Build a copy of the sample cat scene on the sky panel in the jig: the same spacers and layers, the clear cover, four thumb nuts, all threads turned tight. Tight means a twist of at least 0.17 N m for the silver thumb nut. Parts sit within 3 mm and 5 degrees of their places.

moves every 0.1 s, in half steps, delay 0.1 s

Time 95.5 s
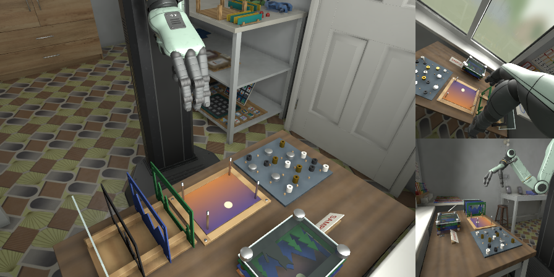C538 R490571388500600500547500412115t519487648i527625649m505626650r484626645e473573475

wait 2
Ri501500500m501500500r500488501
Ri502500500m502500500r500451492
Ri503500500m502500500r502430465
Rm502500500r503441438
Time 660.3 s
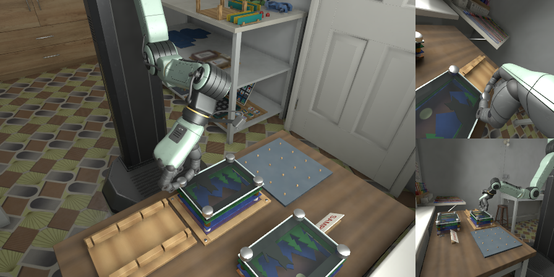C538 R484627366500600500428500430009t523536629i524575631m508554576r487552567e463585465

Rt500499500i500503500m500500502r500499502
Rt500498500i501505500m500500503r500499503
Rt496498500i505503500m500500503r500499503
Rt490500500i509500500m500500503
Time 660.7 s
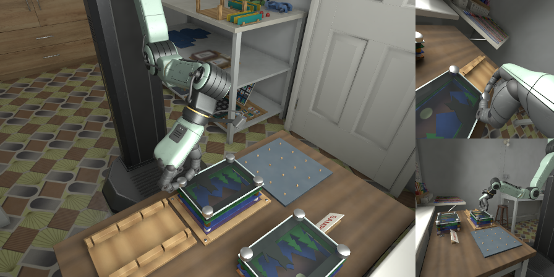C538 R484627366500600500428500430012t522535629i524578631m508554578r487551569e463585465

Rt486502500i512496500r500500502
Rt488504500i510495500m500500502r500500502
Rt495505499i504494499
Rt502507499i499493499m500500502
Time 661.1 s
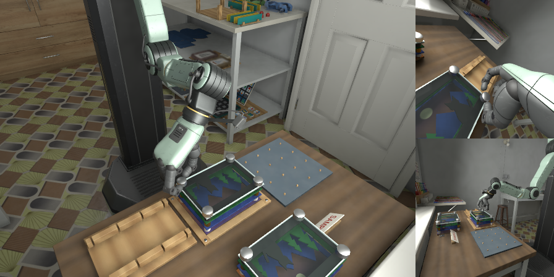C538 R484627366500600500428500430010t508536629i537575631m508554581r487551572e463585465

Rt506508499i496492498r500500501
Rt506506499i496494498
R500500500
Rt506504498i496497498
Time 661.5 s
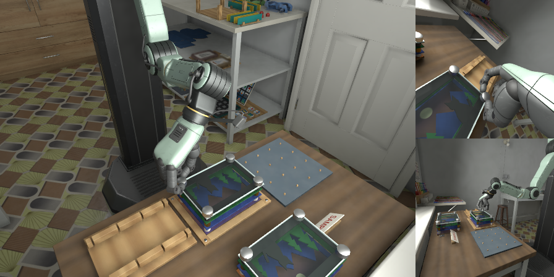C538 R484627367500600500428500430002t509541629i536569630m508554582r487551573e463585465

Rt507503498i495498498m500500501r500500501
Rt508503498i494498498
Rt508503498i494497498
Rt508504498i494496498
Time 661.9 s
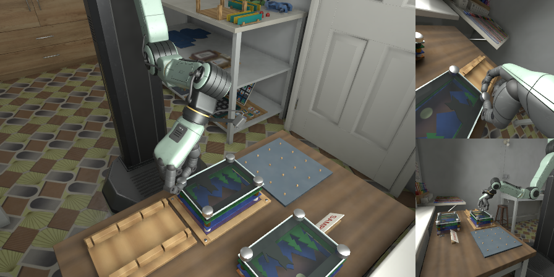C538 R484627366500600500428500430006t513538629i532573631m508554583r487551574e463585465

Rt508504498
Rt507505497i497495497
Rt503499499i497500499
Rt502498499i499503499
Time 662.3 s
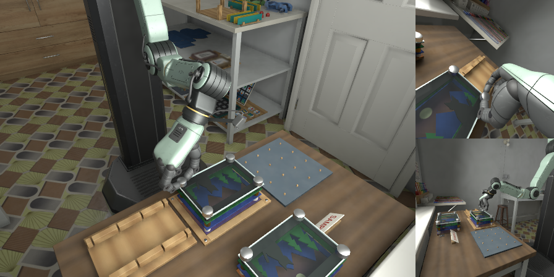C538 R484627367500600500428500430009t521536629i525575631m508554583r487551574e463585465

Rt501497500i500504500
Rt498498500i503503500
Rt492500500i507500500
Rt487502500i511497500
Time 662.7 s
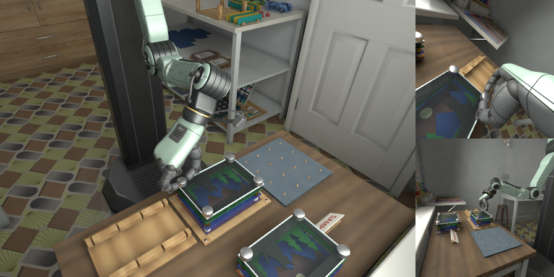C538 R484627366500600500428500430014t522533629i525579631m508554583r487551574e463585465

Rt487504500i512495500
Rt492505500i507494500
Rt499506500i501493499
Rt504508499i496492498
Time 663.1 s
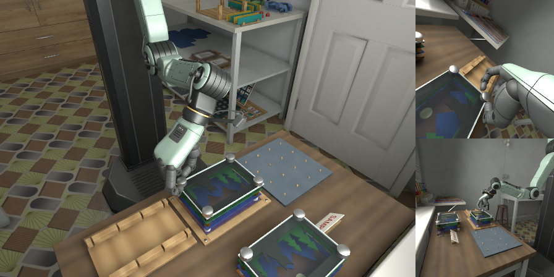C538 R484627366500600501428500430008t507537629i538574631m508554583r487551574e463585465

Rt506507499i495493498
Rt506505499i496496499
Rt506503498i496497498
Rt507503498i496497498
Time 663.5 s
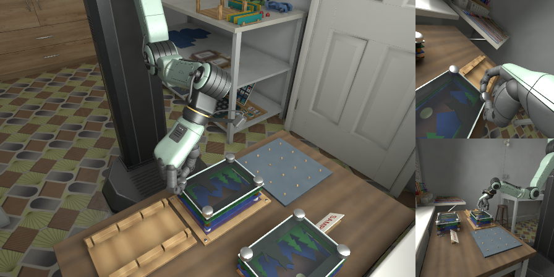C538 R484627367500600500428500430002t509541629i535570631m508554583r487551574e463585465

Rt507503498i495497498
Rt508503498i494497498
Rt508504498i494497498
Rt509505497i495496497
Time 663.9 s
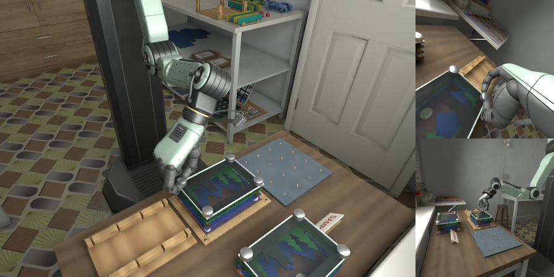C538 R484627366500600500428500430007t514537629i531573631m508554583r487551574e463585465

Ri496495497
Rt506505497
Rt503499499i499501499
Rt501497499i500504499
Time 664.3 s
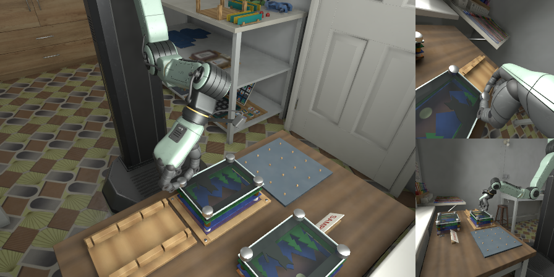C538 R484627367500600500428500430009t521536629i524575631m508554583r487551574e463585465

Rt499497500i501504500
Rt495499500i506502500
Rt489501500i510498500
Rt486503500i512495500
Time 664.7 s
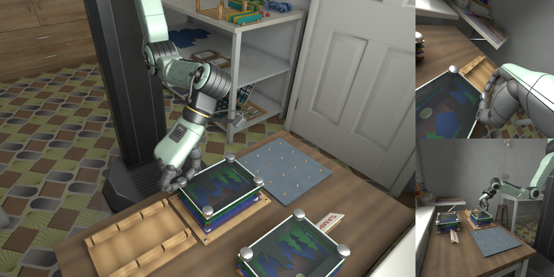C538 R484627366500600500428500430014t521533629i526579631m508554583r487551574e463585465

Rt490505500i509494500
Rt496506500i503494500
Rt503507499i498493498
Rt505508499i495493498
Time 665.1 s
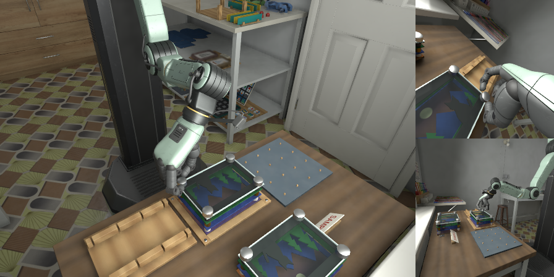C538 R484627366500600501428500430006t507538629i538573631m508554583r487551574e463585465

Rt506505499
Ri496496499
Rt506503498i496497498
Rt507503498i495497498
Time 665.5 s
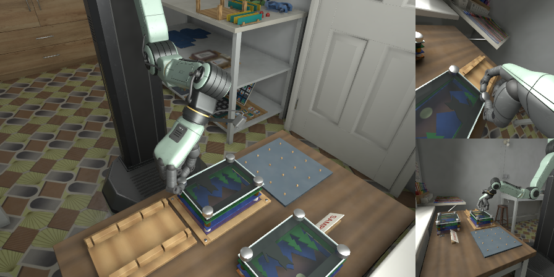C538 R484627367500600500428500430002t510541629i535570631m508554583r487551574e463585465

Rt508503498i495497497
Rt509503498i495497498
Rt509504498i495496498
Rt508504498i495496498
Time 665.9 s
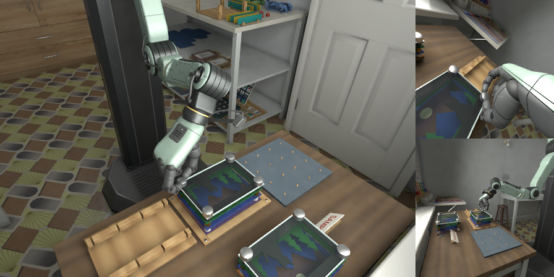C538 R484627366500600500428500430007t515538629i530573631m508554583r487551574e463585465

Rt506505497
Rt503499499i497500499
Rt502498499i499503499
Rt501497499i500504499
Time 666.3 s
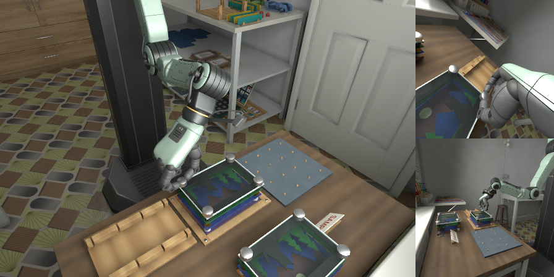C538 R484627367500600500428500430009t521536629i524575631m508554583r487551574e463585465

Rt497498500i503503500
Rt491500500i508500500
Rt487502500i512496500
Rt488504500i512494500
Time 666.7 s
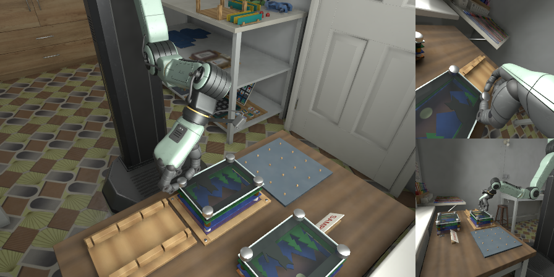C538 R484627366500600500428500430014t518533628i527579631m508554583r487551574e463585465

Rt494505500i506494500
Rt500507500i499494499
Rt504508499i495493498
Rt506506499i496494498
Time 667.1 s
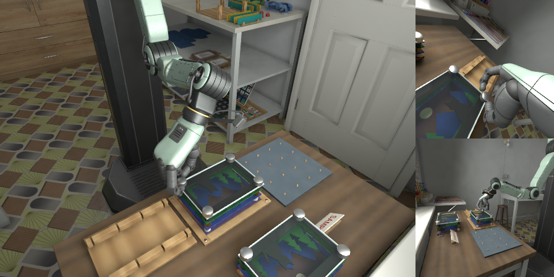C538 R484627366500600501428500430005t508539629i538572631m508554583r487551574e463585465

Ri497496499
Rt506503499i497497499
Rt506503498i495497498
Rt508503498i495497497
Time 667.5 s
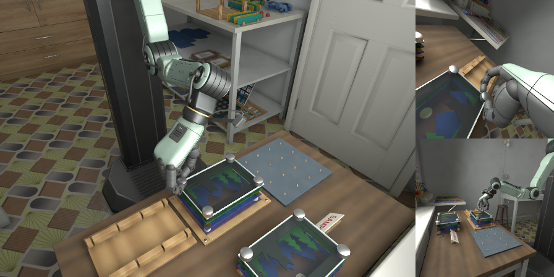C538 R484627367500600500428500430003t510540629i535570631m508554583r487551574e463585465

Rt508503498i494497497
Rt509503498i494497498
Rt509504498i495496498
Ri496495498
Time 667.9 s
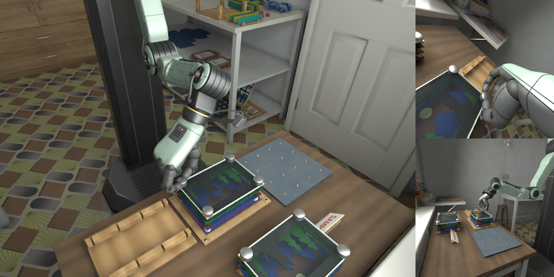C538 R484627367500600500428500430007t516537629i528574631m508554583r487551574e463585465

Rt504499499i498500499
Rt502499499i499502499
Rt502498499i500504499
Rt499498500i502503500
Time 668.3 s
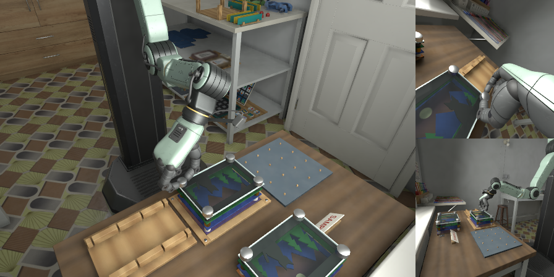C538 R484627367500600500428500430011t522535629i524576631m508554583r487551574e463585465

Rt494499500i507501500
Rt488501500i511497500
Rt487503500i512495500
Rt491504500i508494500
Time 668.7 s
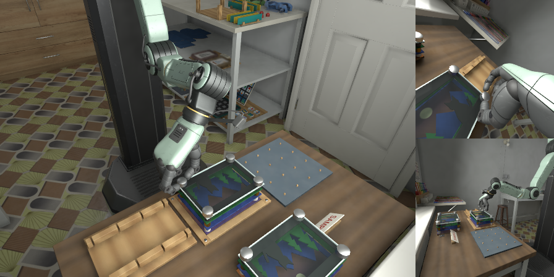C538 R484627366500600501428500430013t516534629i531578631m508554583r487551574e463585465

Rt497506500i501494500
Rt503508499i496493498
Rt505508499i495493498
Rt506505499
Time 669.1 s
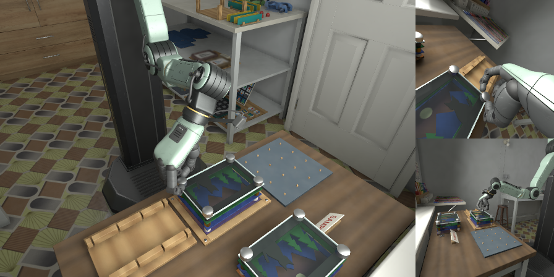C538 R484627366500600501428500430003t508540629i536570630m508554583r487551574e463585465

Ri497496499
R500502500t506503498i496497498
Rt507503498i495497498
Rt508503498i494498498
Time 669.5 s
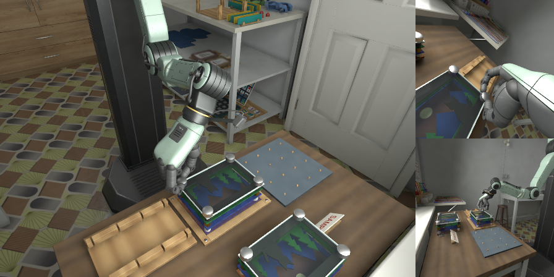C538 R484627367500600500428500430003t511540629i535571631m508554583r487551574e463585465

Rt509503498i494497498
Rt509504498i494496498
Rt508504498
Rt506505498i497495498
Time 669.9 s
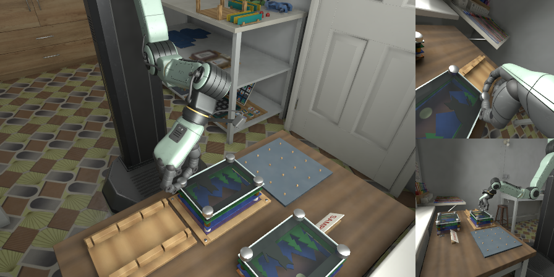C538 R484627367500600500428500430008t518537629i527574631m508554583r487551574e463585465

Rt503499499i498501499
Rt502498499i499504499
Rt501497499i501504499
Rt496498500i505502500
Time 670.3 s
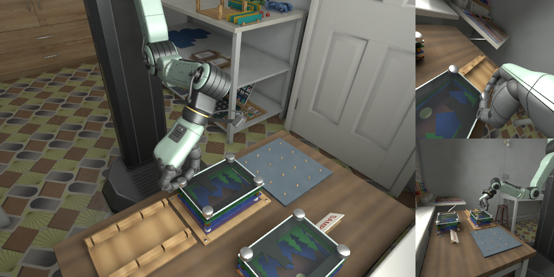C538 R484627367500600500428500430011t522535629i523577631m508554583r487551574e463585465

Rt490500500i509499500
Rt486503500i512496500
Rt488504500i510495500
Rt495505500i504494500
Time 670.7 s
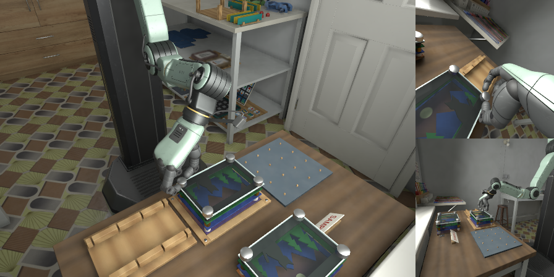C538 R484627367500600501428500430012t513534628i533577631m508554583r487551574e463585465

Rt502507500i499493499
Rt506508499i496492498
Rt506506499i496494498
Rt505504499
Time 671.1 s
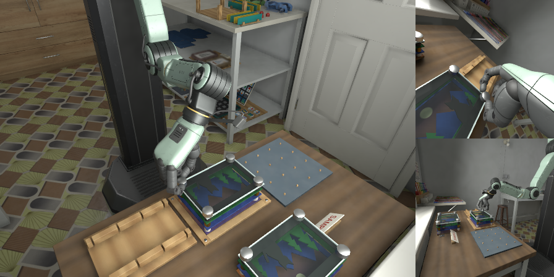C538 R484627367500600501428500430002t509541629i536570630m508554583r487551574e463585465

Rt506503498i496497498
Rt507503498i495497498
Rt508503498i494498498
Rt508503498i494497498
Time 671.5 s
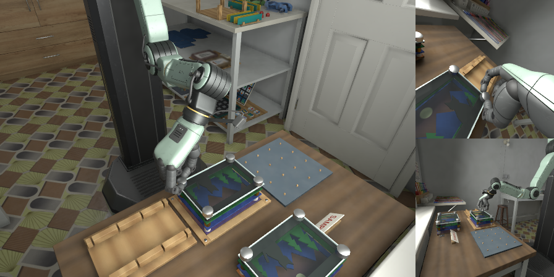C538 R484627367500600500428500430004t512539629i534571631m508554583r487551574e463585465

Rt508504498i494496498
Rt508504498i495496498
Rt507505497
Rt504499499i498500499
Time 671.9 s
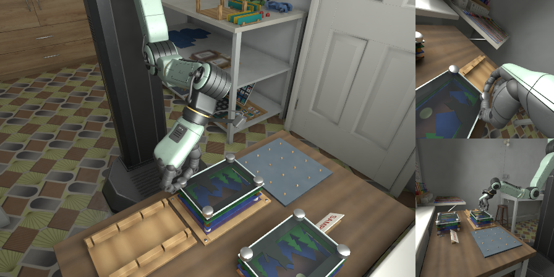C538 R484627367500600500428500430008t519537629i526575632m508554583r487551574e463585465

Rt502498499i499503499
Rt501497499i500504499
Rt498498500i503503500
Rt492500500i507500500
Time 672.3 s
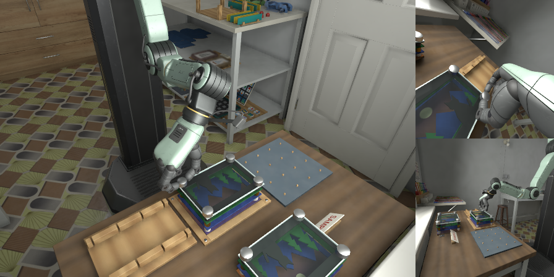C538 R484627367500600500428500430012t523534628i524578631m508554583r487551574e463585465

Rt487502500i511497500
Rt487504500i512494500
Rt492505500i507494500
Rt499506500i501494499
